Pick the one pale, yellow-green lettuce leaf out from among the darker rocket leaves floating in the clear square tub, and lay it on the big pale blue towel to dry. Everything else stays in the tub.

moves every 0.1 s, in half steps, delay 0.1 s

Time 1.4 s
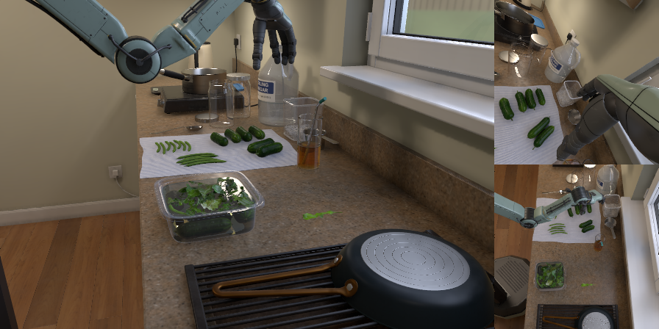C521 R515535542500600500551500586115t519487648i527625649m505626650r484626645e437528494

hold
Rm500498500
Ri497500500m500477498r500488501
Ri495500500m501448482r500451492
Ri493500499m502435455r502429465
Rm502452449r503439437
Rm502478463r503470444
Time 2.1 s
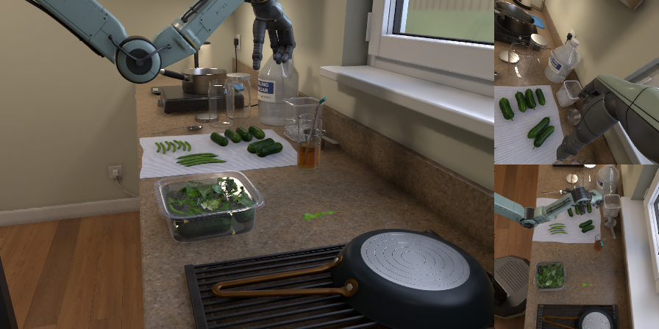C521 R515535542500600500551500586087t519487648i521623649m506564620r484564626e437528494

Rm501495485r501494468
Rm501498492
Ri499500500m500500494
R496500491500504500500t500503501i500497500
R491502478499510498500t500507501i500494500
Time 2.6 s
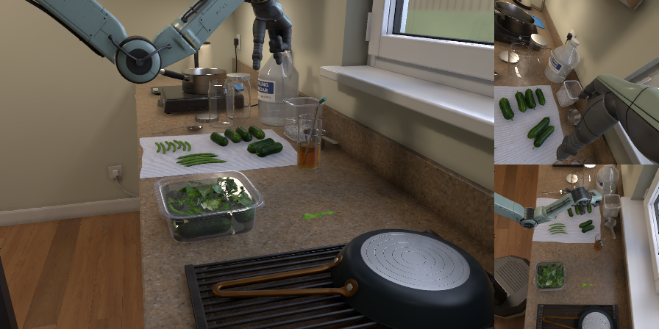C521 R515535542500600500552500586080t520487647i520620650m508552591r486548580e437528494

R488504461501518497500t500510501i500491500
R482506449501526497500t500511501i500491500
R480506441502532495500t500510500i500490500
R480506441502536495500t500511500i500489498
R480508445500536496500t500510500i500489492
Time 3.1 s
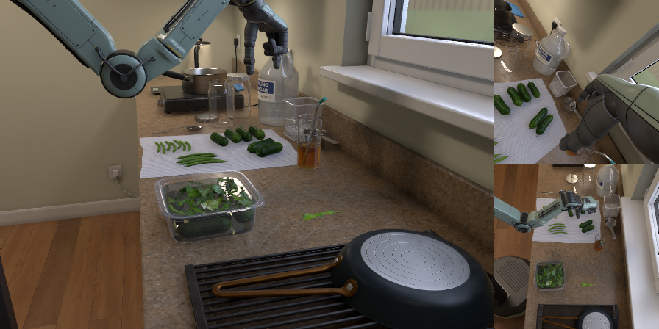C521 R511537529504600501570496571058t520502649i520606650m508553590r486548580e429536489

R481508447500536496500t500509497i501489486
R483506448500538496500t500509491i502491483
R485506452502538495500t501510485i502492488
R484506454502536495500t502510483i501497494
R483508455501536497500t501505490i501497499
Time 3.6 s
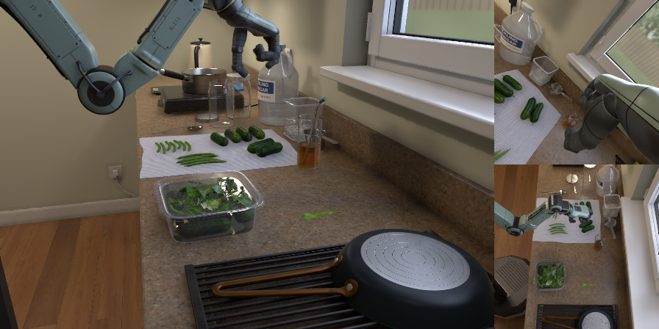C521 R506538515509600501590491542033t521518638i522589631m508553590r486548580e417544484

R485508456500536496500t501505494
R486508458502536495500t499500501i500499500
R484506459502538495500t500504499i500495498m500500498r500500498
R484506459502538495500t500499499i500500499m500499500r500500499
R485508461502536495500t501501499m500500501
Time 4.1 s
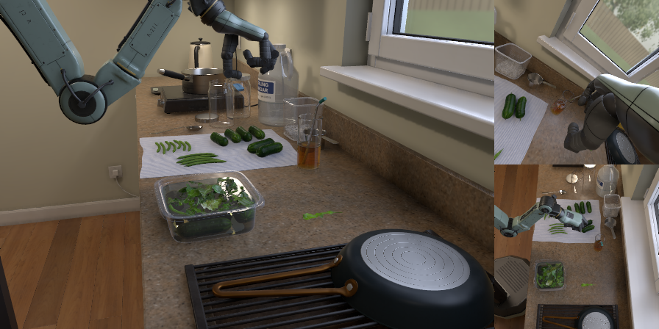C521 R502540502514599500599486508026t521524631i522585630m508553589r486548579e407549482

R487508460504536494500t500503499i500497500m500500499r500500499
R487508460504536494500t500500499i499501501m500501500r500500501
R487508460502536495500t500502498i500499500
R488508461504536494500t500500499i499503501m500500501
R486510462504538494500
